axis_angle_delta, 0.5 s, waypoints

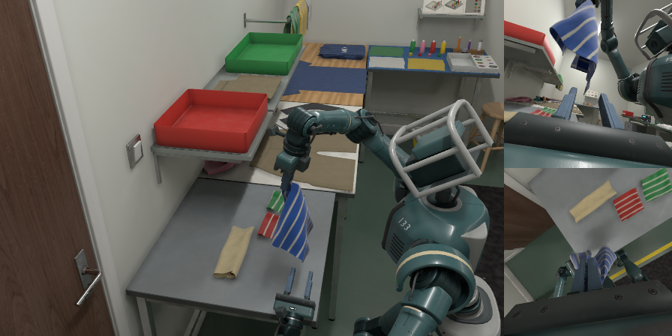R 450 52 394, 20 -7 -98, -34 -94 0, 3. L 387 116 135, -7 -84 54, -100 8 0, 41. Base. Camera 261 1128 1095, 22 -83 -51, -97 -24 -3

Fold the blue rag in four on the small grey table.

right position: 0.0 0.0 0.0; rotation: 0.12 0.05 -0.99 0.1; gripper: 0.1
left position: 0.0 -2.6 1.6; rotation: 0.13 0.03 0.99 0.2; gripper: 3.7
base: 0.0 0.0 0.0
